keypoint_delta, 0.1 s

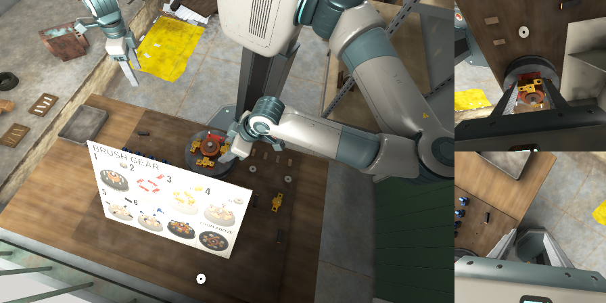R -318 593 592, 0 100 0, -9 0 100, 72. L 16 643 309, -34 93 10, -30 -1 -95, 62. Base. Camera 746, 3 90 43, 100 -3 0

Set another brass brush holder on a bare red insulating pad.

R500500500500500500500500500 L500503500503499511497499491
